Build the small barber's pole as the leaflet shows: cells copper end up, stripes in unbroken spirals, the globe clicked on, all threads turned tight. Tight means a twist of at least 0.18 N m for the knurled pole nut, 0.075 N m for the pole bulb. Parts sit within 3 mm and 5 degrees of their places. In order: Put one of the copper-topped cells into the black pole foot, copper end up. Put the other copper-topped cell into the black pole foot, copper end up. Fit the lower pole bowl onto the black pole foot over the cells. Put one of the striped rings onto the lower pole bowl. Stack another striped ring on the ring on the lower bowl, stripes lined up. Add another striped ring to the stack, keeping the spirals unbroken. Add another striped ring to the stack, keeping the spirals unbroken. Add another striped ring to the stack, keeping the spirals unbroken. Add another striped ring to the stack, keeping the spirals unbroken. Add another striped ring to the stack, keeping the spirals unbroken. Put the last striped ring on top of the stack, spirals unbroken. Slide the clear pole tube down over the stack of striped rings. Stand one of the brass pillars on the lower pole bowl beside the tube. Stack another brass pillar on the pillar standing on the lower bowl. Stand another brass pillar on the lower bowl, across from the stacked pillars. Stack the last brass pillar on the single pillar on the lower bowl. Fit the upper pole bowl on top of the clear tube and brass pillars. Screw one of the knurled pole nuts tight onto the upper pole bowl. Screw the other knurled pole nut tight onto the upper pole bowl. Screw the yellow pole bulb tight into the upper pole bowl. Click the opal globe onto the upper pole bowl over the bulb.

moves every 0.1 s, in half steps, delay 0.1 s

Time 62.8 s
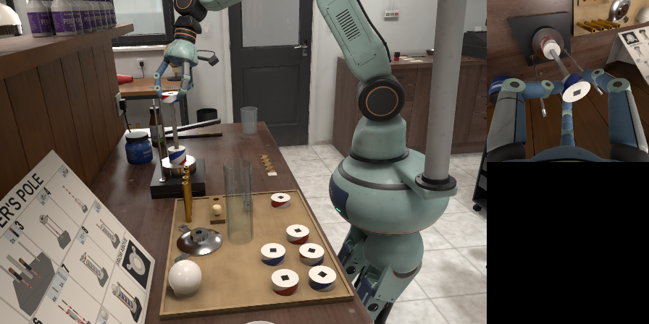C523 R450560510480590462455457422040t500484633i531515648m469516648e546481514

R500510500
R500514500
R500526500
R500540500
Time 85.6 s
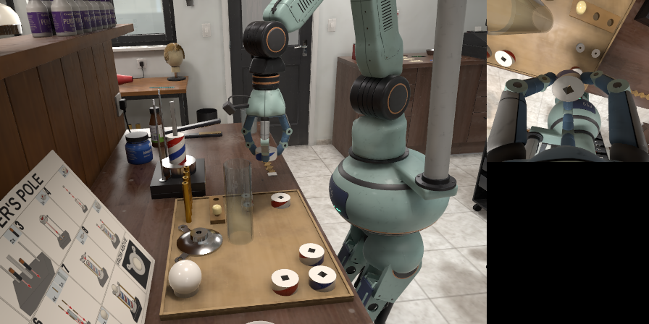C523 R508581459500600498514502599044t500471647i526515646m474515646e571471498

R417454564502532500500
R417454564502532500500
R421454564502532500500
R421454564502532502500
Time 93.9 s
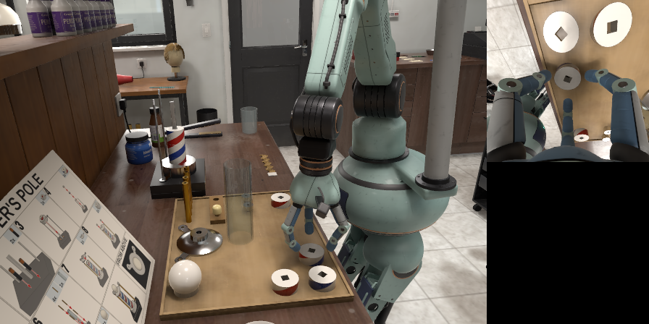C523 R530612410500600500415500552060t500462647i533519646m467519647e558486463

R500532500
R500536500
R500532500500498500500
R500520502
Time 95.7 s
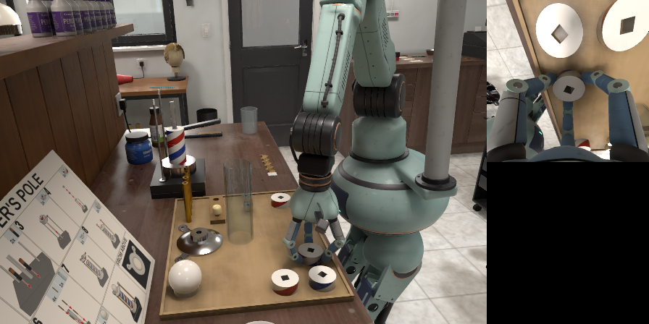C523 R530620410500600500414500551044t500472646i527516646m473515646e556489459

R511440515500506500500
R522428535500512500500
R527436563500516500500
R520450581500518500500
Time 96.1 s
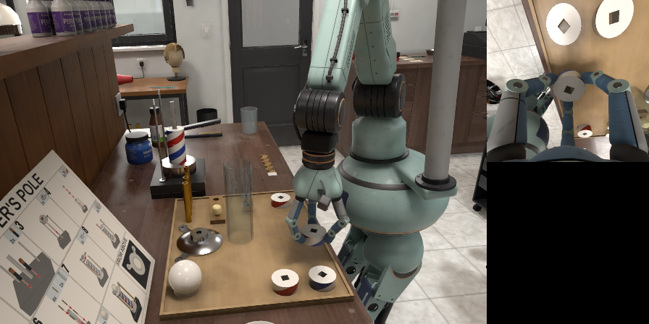C523 R533608414500600499417500555044t500472646i527516646m474515646e561482468

R490456587502518498500
R460454584502520498500
R440454577502522498500
R432456570502522500500
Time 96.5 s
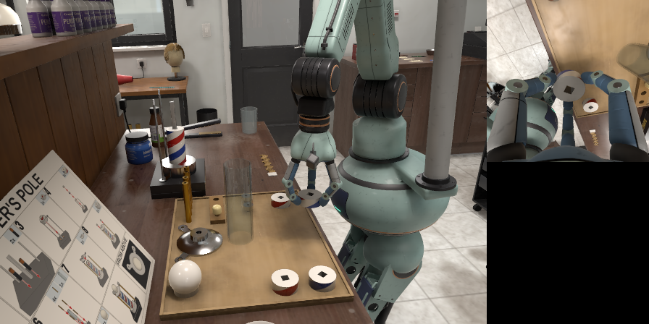C523 R531597432500600499426501567044t500472646i527516646m474515646e568474485

R425456568502522500500
R425456566502522500500
R423454568504524500500
R425456568504524500500
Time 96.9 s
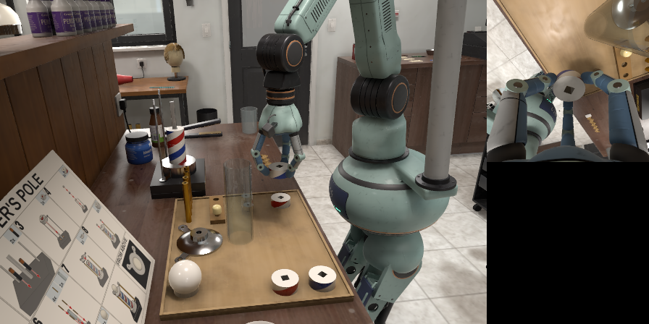C523 R515587447500600499438501578044t500472646i527516646m474516646e569472493

R423454568502524502500
R423456566502524502500
R423454568502524502500
R423456568502524500500
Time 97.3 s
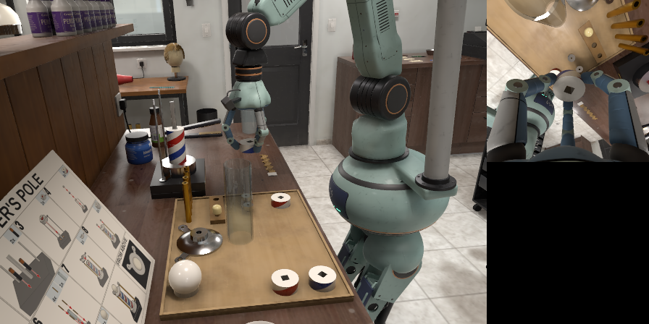C523 R499577462500600499453501588044t500472646i527516646m474516646e567472497

R423456566502524500500
R423456566502524500500
R425456566502522502500
R425456568502522502500
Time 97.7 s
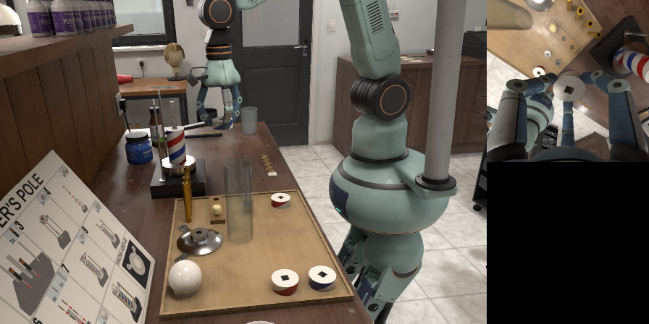C523 R483567476501600500470501595044t500472646i527516646m474516646e561474499

R425456566502522500500
R425456566502520500500
R425456566502520502500
R429458564502518502500
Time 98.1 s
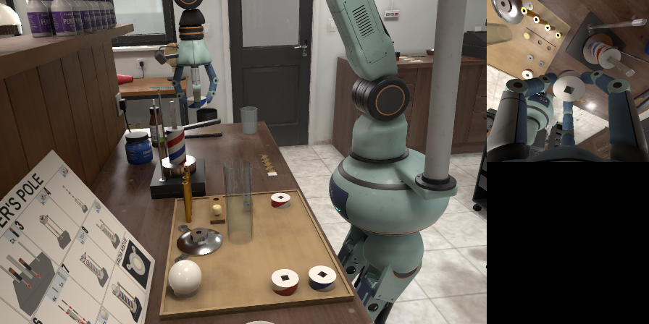C523 R466557491501600500486500599044t500472646i527516646m474516646e551478501

R431468564502518500500
R437484557500516500500
R458512536500510502500
R483530515502506502500
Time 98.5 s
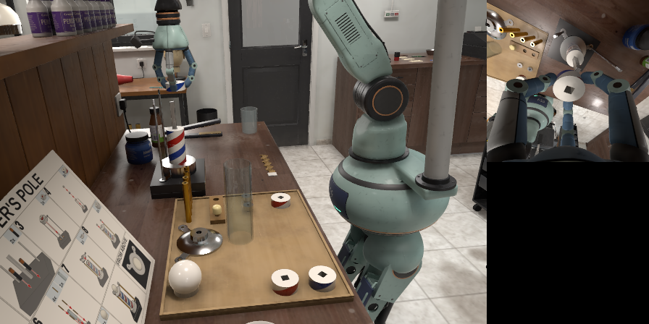C523 R451550505501600500500500600044t500472646i527516646m474516646e538485505

R498522502
R500508498
Rt500512496i484489493m517491493
hold
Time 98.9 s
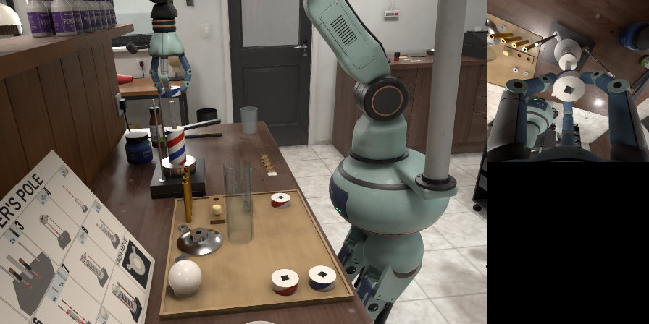C523 R449555507500600501503499600044t500472646i527516646m474516646e536487506

hold
R500508498
R500516498500498502500
R500518498
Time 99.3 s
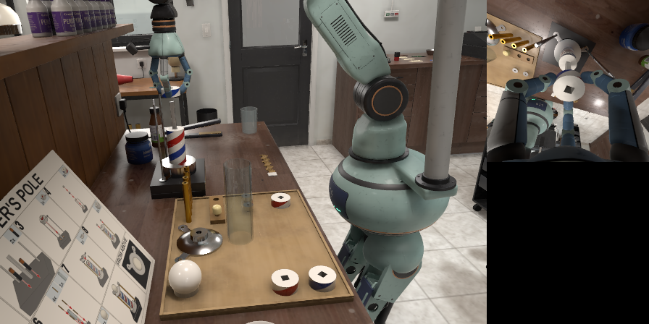C523 R449555507500600501503499600044t500472646i527515646m474516646e536487506

R500514500
R500514500
R500512500i483491493m516490494
R500510500
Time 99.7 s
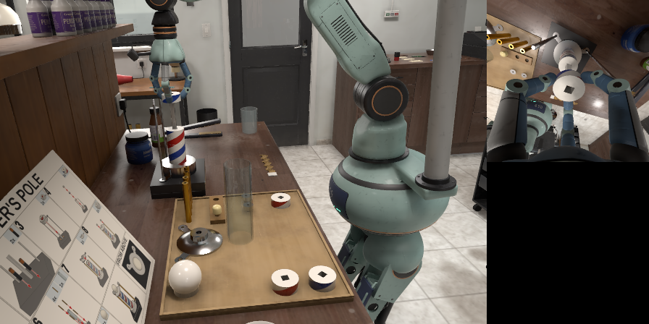C523 R449559507500600501502499600044t500472646i527515646m474516646e536487506

R500514500
R500528500
R500544500
R500560500
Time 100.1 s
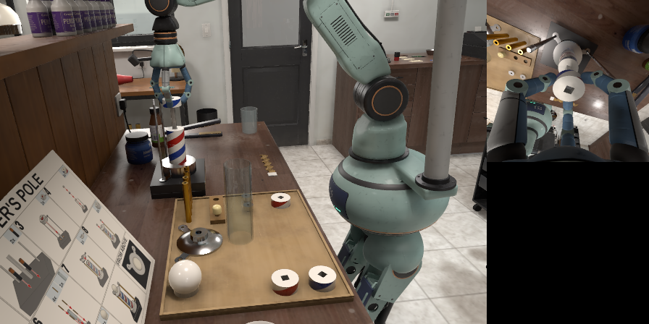C523 R449563506500600501502499600044t500472646i527516646m474515646e535487506

R500568500
R500558500
R500540500
R500520502
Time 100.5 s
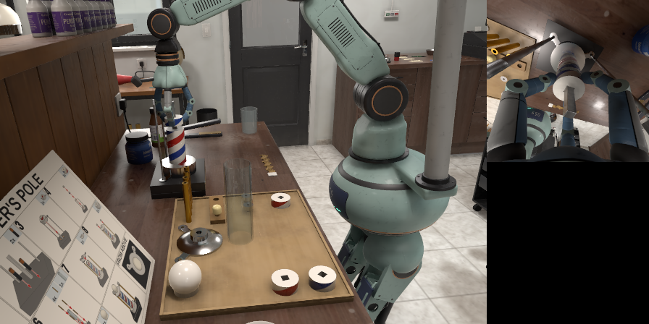C523 R449576506500600501502499600044t500472646i527516646m474515646e533489506

hold
R500500500
hold
Rt500509497i487492495m513493495
Rt500503499i496497499m504498499
Rt500499500i501500500m499500500
Rt500497500i503502500m497501500
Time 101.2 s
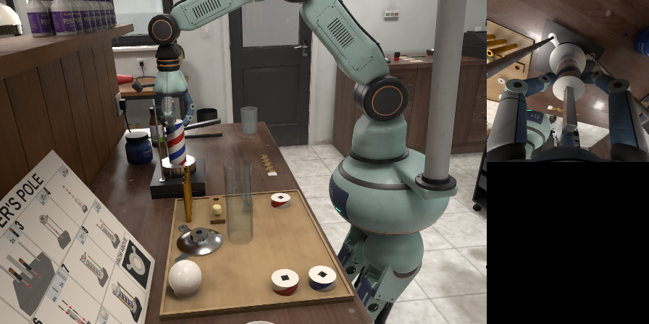C523 R449579507500600501502499600045t500471647i527516646m473516647e532489506

Rt500495500i504502500m496502500
Rt500491500i506504500m494504500
Rt500494500i503502500m496503500
Rm498501500
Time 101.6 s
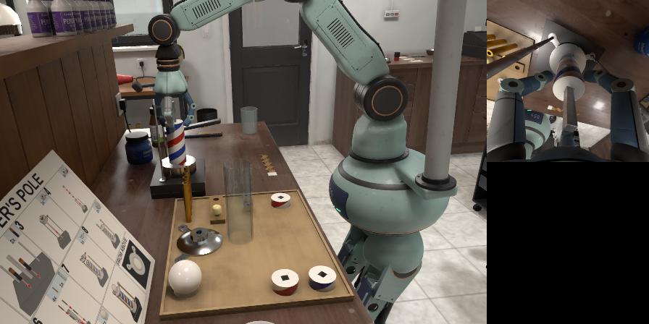C523 R449579507500600501502499600058t500463647i532519646m468519647e532489506

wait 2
R500494500
R500470500500498500500
R502442496500496500500
R509420486500492500500
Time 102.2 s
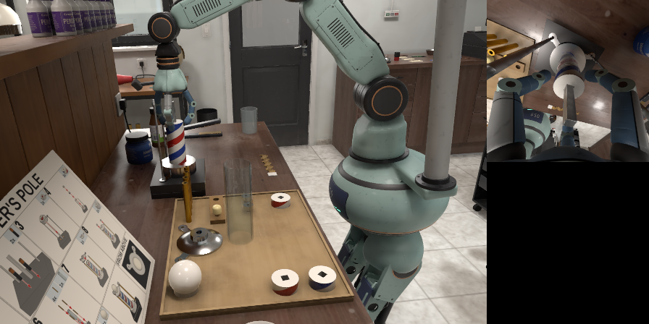C523 R449576507500600501501499600060t500462647i533519646m467519647e533489506

R519408471500488500500
R531422448500488500500
R542442428500486500500
R548472415500486498500
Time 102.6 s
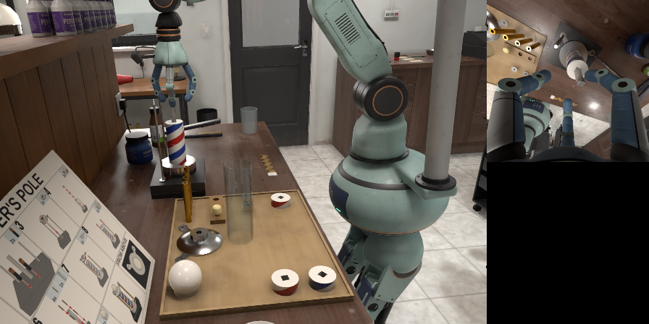C523 R453558500499600501493499600060t500462647i533519646m467519647e540484503

R551494407500486498500
R551508407500484498500
R551514407498484498500
R551516407498484498500
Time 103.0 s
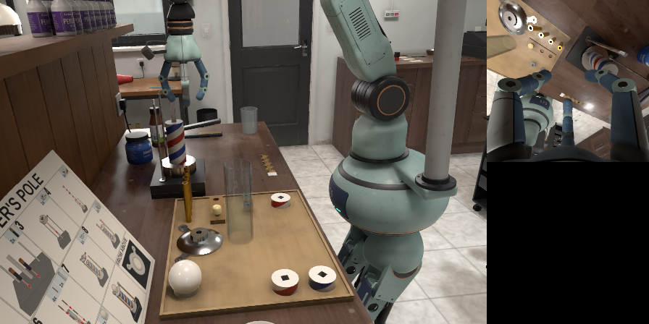C523 R464555480499600502482498598060t500462647i533519646m467519647e549479498

R551516407498482500500
R553516405498482500500
R553516405498484500500
R553516407498482498500
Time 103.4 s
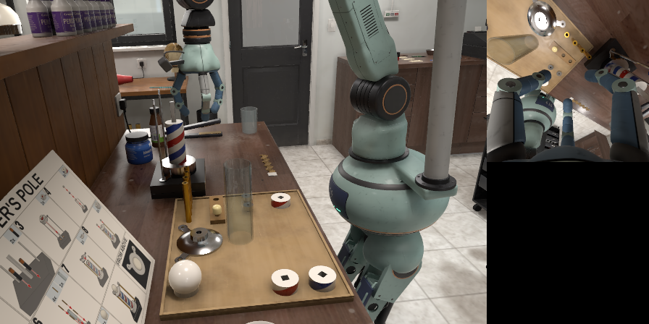C523 R475559459499600501469499595060t500462647i533519646m467519647e554477493

R551516409498482498500
R551516407498482498500
R551516407498482500500
R551516405498482500500
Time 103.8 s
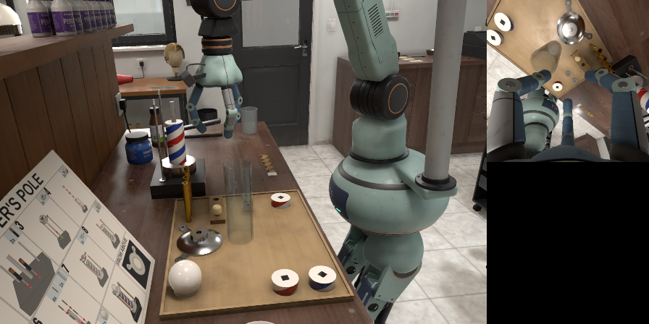C523 R487562439500600501457499590060t500462647i533519646m467519647e557477487

R551518407498484498500
R551522409498484498500
R551528409500482500500
R549538411498482500500
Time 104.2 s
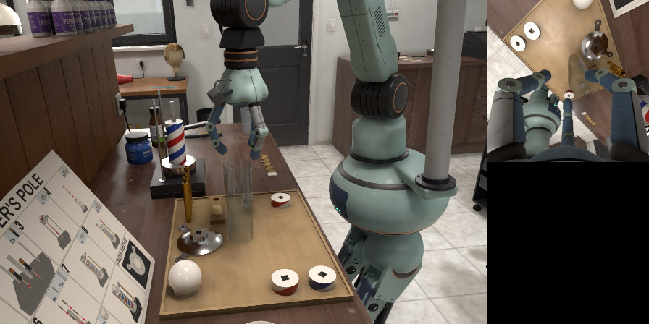C523 R498567418500600500445500584060t500462647i533519646m467519647e557479478

R546550418498484500500
R540566426498484498500
R535578434498484498500
R527590449498486500500
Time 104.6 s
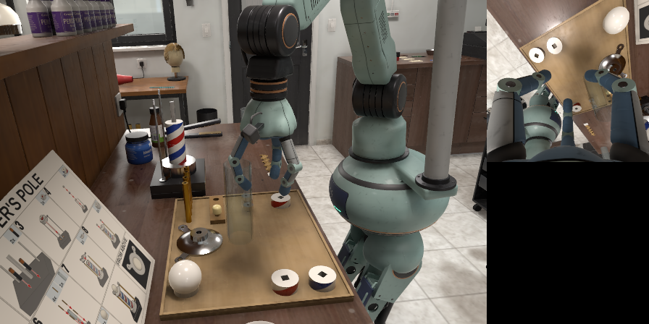C523 R509577400500600500435500576060t500462647i533519646m467519647e556485467

R520596463498488500500
R513600475498488500500
R507600486498488500500
R504584494498492500500
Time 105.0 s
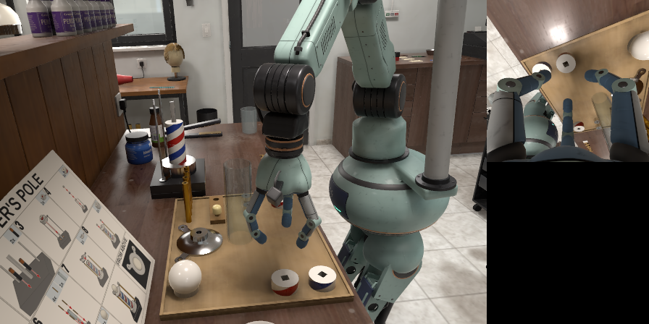C523 R514598391500600500427500569060t500462647i533519646m467519647e553493456

R500558498
R500530502
R500510502500498500500
hold
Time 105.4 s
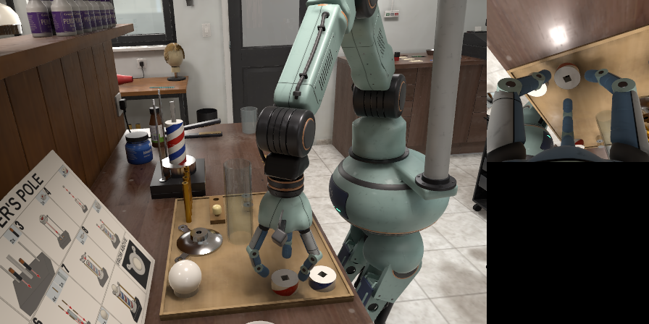C523 R514612390500600500425500566060t500462647i533519646m467519647e550498451

hold
R500514500
R502530500
R502538500500502502500
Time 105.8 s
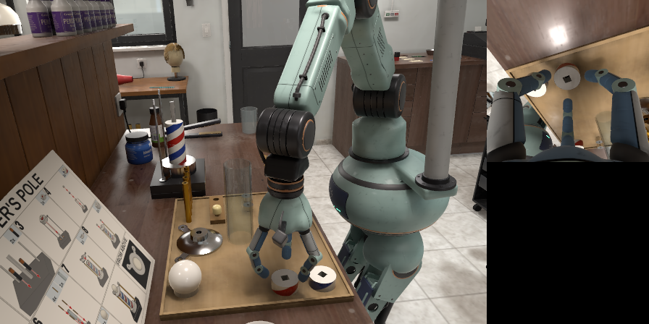C523 R514613390500600500424500565060t500462647i533519646m467519647e550498451

R502534500
R500520500
R500506500
hold
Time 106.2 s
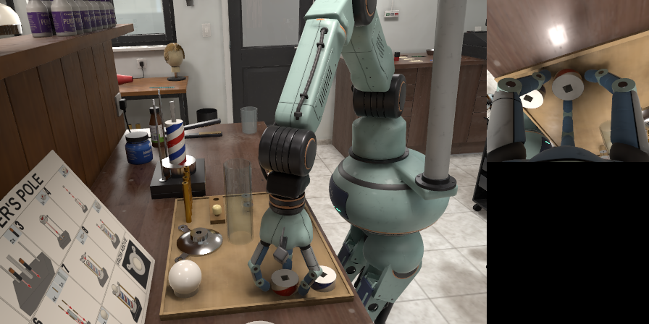C523 R515620390499600500425500566060t500462647i533519646m467519647e549501449

hold
Rt500505500i496497500m505498500
hold
Rt500505500i496498500m505498500
Rt500505500i496498500m504497500
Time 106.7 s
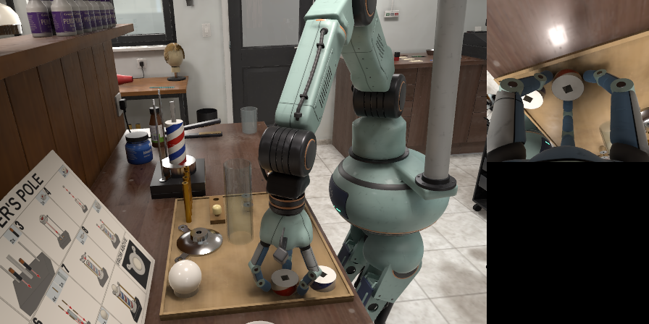C523 R515620390499600500425500566053t500466647i530517646m470518647e549501449

Rt500505500i496498500m504497500
Rt500501500i496498500m504497500
Rt500503499i497498499m503498499
Rt500508497i491495497m510494496
Rt500513495i485491494m516491493
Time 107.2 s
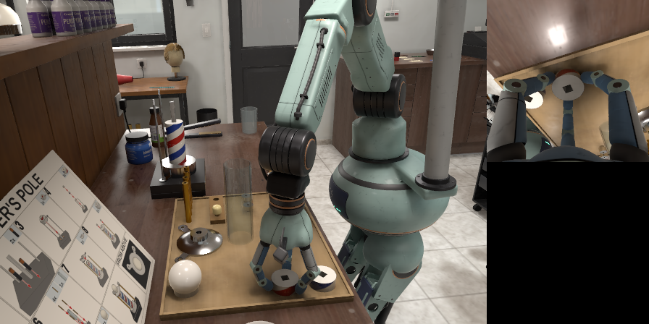C523 R515620390499600500425500566046t500469647i527516647m473516647e549501449

Rt500514495i484490493m517490493
R500490500
R500472500
R500448502498504500500
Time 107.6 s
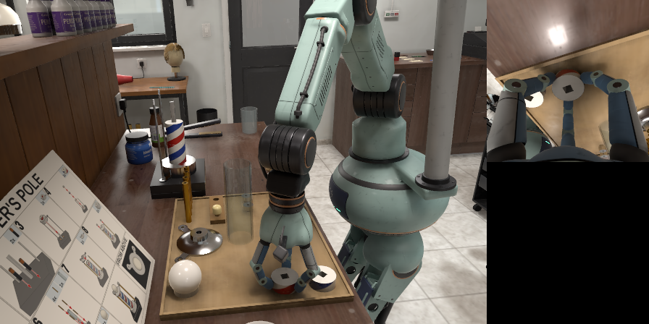C523 R515618390499600500425500566044t500470646i526515646m475516646e549501449

R498422504498512500500
R495406512500520498500
R489400521502524498500
R482400531502528500500
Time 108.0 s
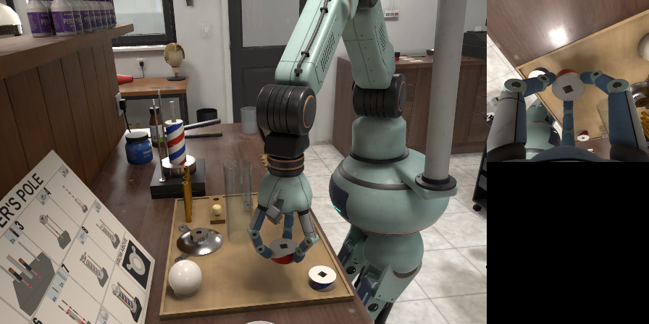C523 R514601392500600499433501574044t500470646i526515646m475516646e552494455

R476406541500530500500
R471414556500530498500
R463424566502530498500
R458438572502532500500i484491494m515489494
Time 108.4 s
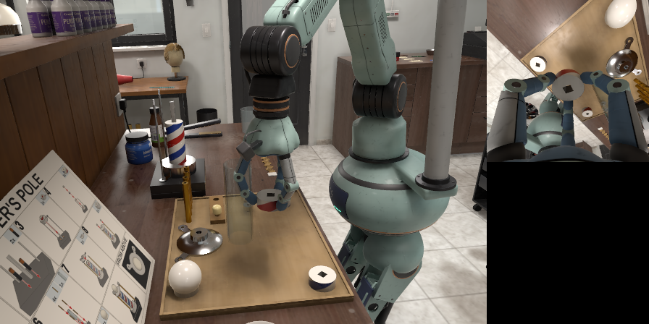C523 R508581402500600499451501587044t500470646i526515646m475516646e556485467

R454448580502534500500
R454460586502534500500
R451468589502534500500
R449474591502534500500
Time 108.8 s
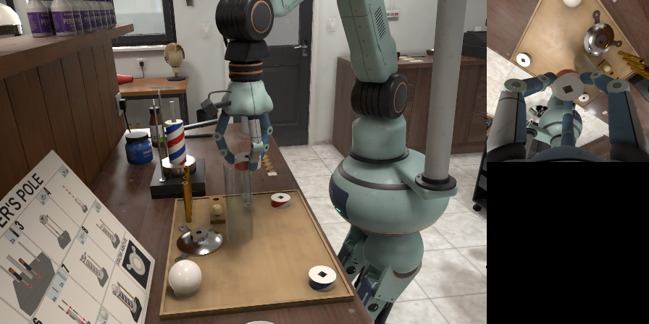C523 R498570420499600499475501597044t500470646i526515646m474515646e557480478

R447476591500534500500
R449476589500536500500
R451476589502536500500
R449476591502536500500
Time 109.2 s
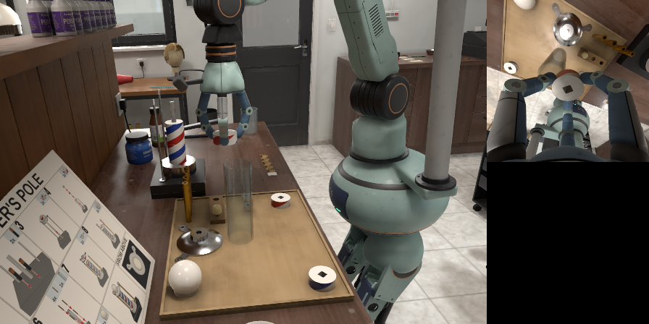C523 R486564440500600499502501600044t500470646i526515646m474515646e557477487

R449476591502534500500
R449476591502534500500
R449476591502534500500
R447476593502534500500
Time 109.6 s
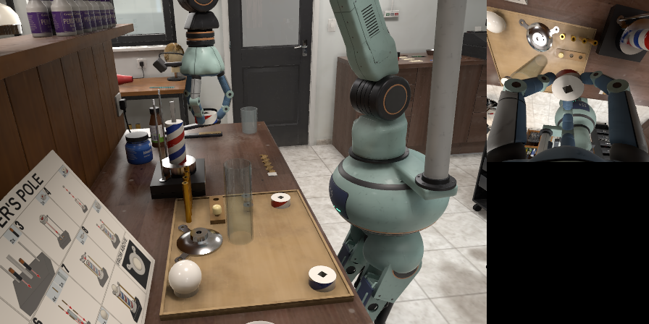C523 R475559461500600499529501596044t500470646i526515646m474515646e554477493

R449476591502534500500
R449476591502532500500
R449476591502530502500
R449478591502530502500
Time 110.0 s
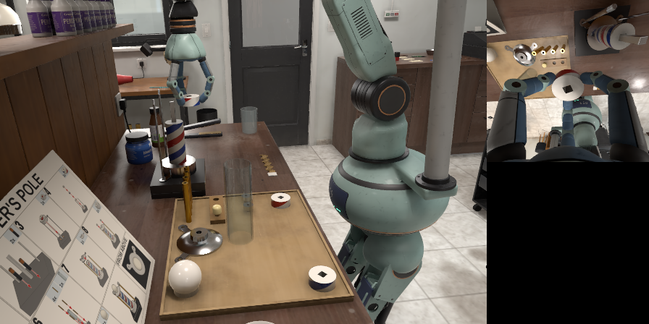C523 R463554481500600499551500586044t500470646i526515646m474515646e549479498

R449476593500530500500
R450484587500526500500
R452496583502524500500i485490494m516490493
R465514560502518500500
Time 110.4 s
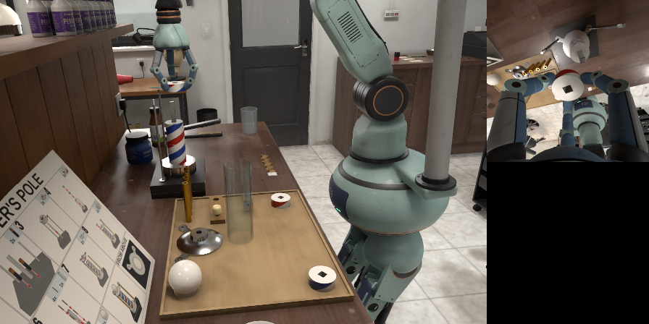C523 R452549501500600499569501573044t500470646i526515646m474515646e541483503

R482530531502512502500
R495530510502506502500
R500514500
hold
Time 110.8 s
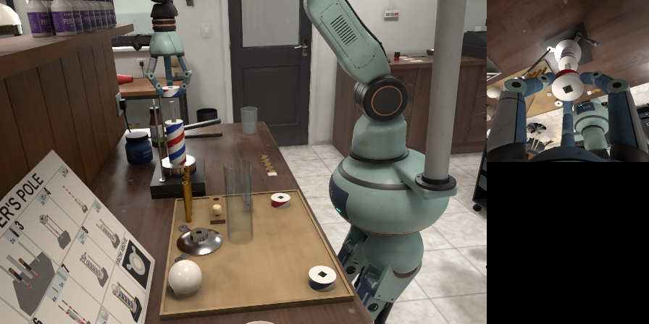C523 R449555507500600500574500567044t500470646i526515646m474515646e536487506

R500500500500500500500
hold
R502506500
R500512498502500500500
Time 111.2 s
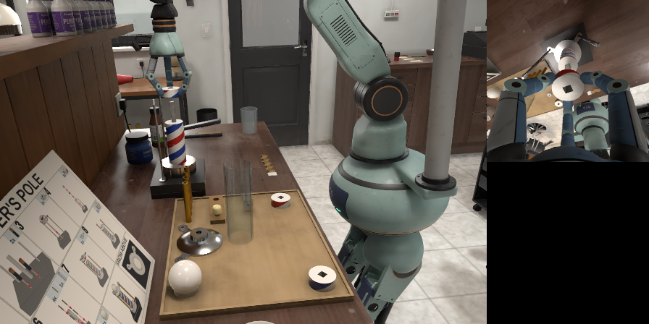C523 R449555507500600500574500567044t500470646i526515646m474515646e536487506

R500516498
R500516500
R500512500
R500510500
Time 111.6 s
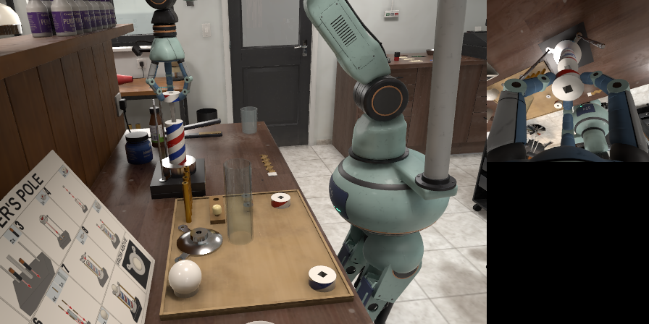C523 R449558507500600501574499567044t500470646i526515646m474515646e536487506

R500512500
R500512500
R500516500
R500526500
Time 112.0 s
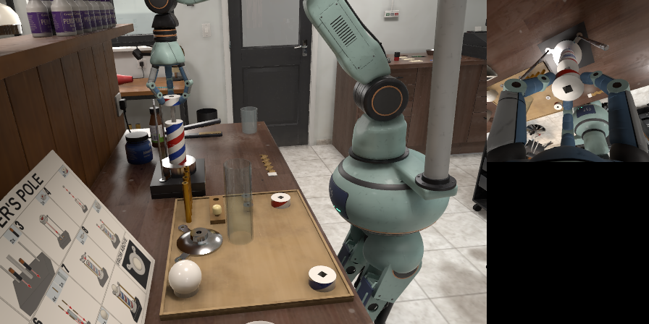C523 R449561507500600501574499567044t500470646i526515646m474515646e536487506

R500538500i486489494
R500548500
R500548500
R500534500
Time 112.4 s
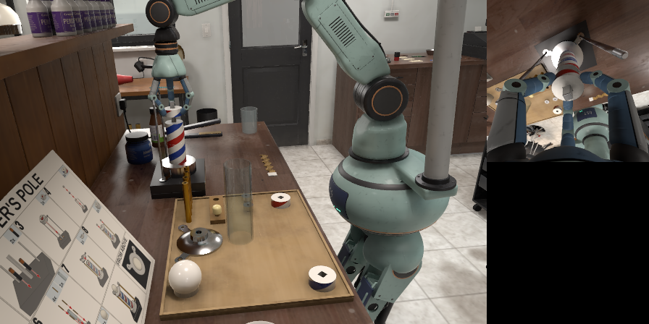C523 R449570507500600501574499567044t500470646i526515646m474515646e534488506

R500518500
R500508502
hold
R500500500
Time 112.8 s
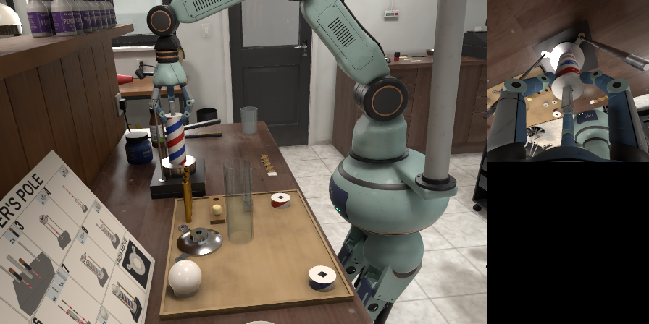C523 R449574507500600501574499567044t500470646i526515646m474515646e533488506

hold
Rt500507498i492495497m508495497
Rt500499500i499500500m500499500
Rt500498500i502501500m498501500
Rt500496500i503502500m497502500
Rt500494500i505503500m494503500
Ri505503500m495503500
Ri503502500
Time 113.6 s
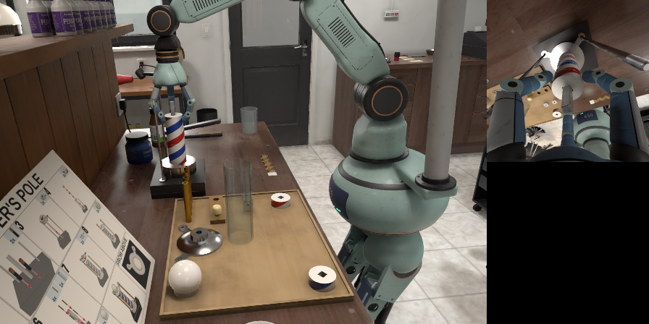C523 R449574507500600501574499567055t500464646i531517646m469518646e533488506

hold
hold
hold
R500484500
R502456500
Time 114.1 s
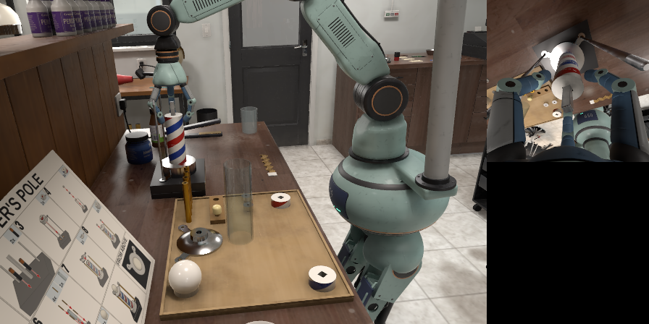C523 R449573507500600501574499567060t500462646i533519646m467519646e533488506

R519442489500496500500
R549448473500494500500
R572476462500492498500
R582516458500492498500
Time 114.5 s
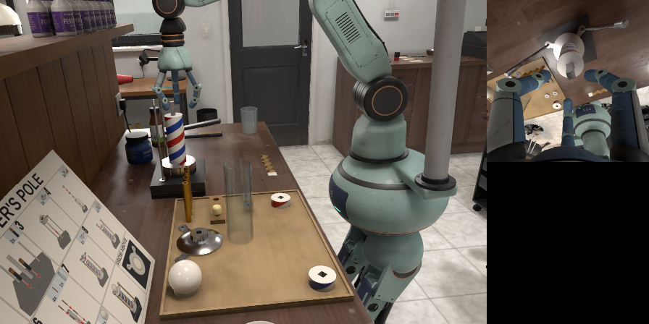C523 R456563503500600501572500569060t500462646i533519646m467519646e540484505

R584546454500492500500
R584554454500490500500
R586554454498490498500
R586554454498490498500
